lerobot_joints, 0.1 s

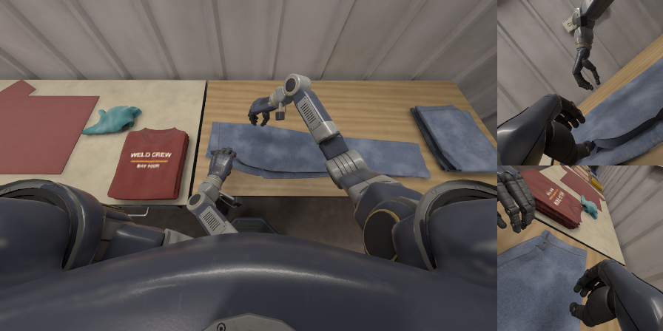R joints 16 46 -44 62 59 -74 -53, 560 -44 945, -1 0 -100, 28 96 -1, 16, tips 15 31 125, 21 62 125, 4 62 125, -13 63 122, -28 65 109. L joints 77 -59 -27 108 63 -57 -120, 387 69 922, 56 -16 -81, -78 23 -59, 31, tips 15 -24 124, 21 -70 126, 4 -70 125, -12 -70 122, -27 -72 109. Torso joints 699. Base. Head 0 66. Camera 93 -1 1537, 41 0 -91, 0 -100 0
{"right_j1.pos": 15.9, "right_j2.pos": 45.6, "right_j3.pos": -44.5, "right_j4.pos": 62.2, "right_j5.pos": 59.1, "right_j6.pos": -74.1, "right_j7.pos": -52.9, "right_grip.pos": 17, "right_thumb_x.pos": 14.8, "right_thumb_y.pos": 31.0, "right_thumb_z.pos": 124.7, "right_index_x.pos": 20.6, "right_index_y.pos": 62.3, "right_index_z.pos": 125.4, "right_middle_x.pos": 3.9, "right_middle_y.pos": 62.4, "right_middle_z.pos": 125.5, "right_ring_x.pos": -12.7, "right_ring_y.pos": 62.6, "right_ring_z.pos": 121.7, "right_little_x.pos": -27.8, "right_little_y.pos": 64.9, "right_little_z.pos": 109.4, "left_j1.pos": 76.7, "left_j2.pos": -58.6, "left_j3.pos": -26.7, "left_j4.pos": 107.9, "left_j5.pos": 63.3, "left_j6.pos": -57.3, "left_j7.pos": -120.4, "left_grip.pos": 32, "left_thumb_x.pos": 14.6, "left_thumb_y.pos": -24.4, "left_thumb_z.pos": 124.3, "left_index_x.pos": 21.1, "left_index_y.pos": -70.3, "left_index_z.pos": 125.5, "left_middle_x.pos": 4.2, "left_middle_y.pos": -70.1, "left_middle_z.pos": 125.1, "left_ring_x.pos": -12.3, "left_ring_y.pos": -70.3, "left_ring_z.pos": 121.8, "left_little_x.pos": -27.1, "left_little_y.pos": -72.4, "left_little_z.pos": 109.4, "t1.pos": 699.1, "forward.pos": 0.0, "left.pos": 0.0, "turn_left.pos": 0.0, "pan.pos": 0.1, "tilt.pos": 65.9}

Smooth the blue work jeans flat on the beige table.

{"right_j1.pos": 11.6, "right_j2.pos": 45.9, "right_j3.pos": -44.6, "right_j4.pos": 59.0, "right_j5.pos": 57.7, "right_j6.pos": -69.3, "right_j7.pos": -50.1, "right_grip.pos": 17, "right_thumb_x.pos": 14.9, "right_thumb_y.pos": 31.0, "right_thumb_z.pos": 124.7, "right_index_x.pos": 21.1, "right_index_y.pos": 62.4, "right_index_z.pos": 125.5, "right_middle_x.pos": 3.8, "right_middle_y.pos": 62.0, "right_middle_z.pos": 125.0, "right_ring_x.pos": -12.7, "right_ring_y.pos": 62.6, "right_ring_z.pos": 121.1, "right_little_x.pos": -27.7, "right_little_y.pos": 65.3, "right_little_z.pos": 109.2, "left_j1.pos": 75.8, "left_j2.pos": -57.3, "left_j3.pos": -29.5, "left_j4.pos": 109.2, "left_j5.pos": 58.3, "left_j6.pos": -54.6, "left_j7.pos": -114.6, "left_grip.pos": 32, "left_thumb_x.pos": 14.8, "left_thumb_y.pos": -24.1, "left_thumb_z.pos": 124.4, "left_index_x.pos": 21.0, "left_index_y.pos": -70.2, "left_index_z.pos": 125.6, "left_middle_x.pos": 4.2, "left_middle_y.pos": -69.4, "left_middle_z.pos": 124.7, "left_ring_x.pos": -12.4, "left_ring_y.pos": -70.3, "left_ring_z.pos": 121.8, "left_little_x.pos": -27.1, "left_little_y.pos": -72.7, "left_little_z.pos": 109.4, "t1.pos": 699.1, "forward.pos": 0.0, "left.pos": 0.1, "turn_left.pos": 0.0, "pan.pos": 0.1, "tilt.pos": 65.8}
